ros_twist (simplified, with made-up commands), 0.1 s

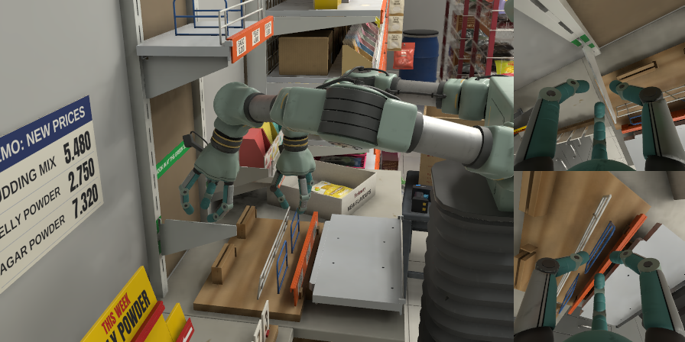R 530 -85 926, -1 -1 -100, -100 -1 1, 37, tips 0 -26 147, 23 13 146, -23 13 147. L 685 173 1019, 36 1 -93, 9 -100 2, 36, tips 0 26 147, 22 -13 146, -23 -13 147. Base. Camera 325 1193 1517, 22 -91 -36, -97 -22 -3

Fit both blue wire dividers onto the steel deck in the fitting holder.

right_twist: {linear: {x: 0.000, y: 0.000, z: 0.000}, angular: {x: 0.00, y: 0.00, z: 0.00}}
right_gripper: {position: 0.037}
right_thumb: {thumb_x: 0.000, thumb_y: 0.000, thumb_z: 0.000}
right_index: {index_x: 0.000, index_y: 0.000, index_z: 0.000}
right_middle: {middle_x: 0.000, middle_y: 0.000, middle_z: 0.000}
left_twist: {linear: {x: -0.099, y: -0.033, z: -0.007}, angular: {x: -0.18, y: 0.18, z: 0.69}}
left_gripper: {position: 0.036}
left_thumb: {thumb_x: 0.000, thumb_y: 0.000, thumb_z: 0.000}
left_index: {index_x: 0.000, index_y: 0.000, index_z: 0.000}
left_middle: {middle_x: 0.000, middle_y: 0.000, middle_z: 0.000}
cmd_vel: {linear: {x: 0.000, y: 0.000}, angular: {z: 0.00}}
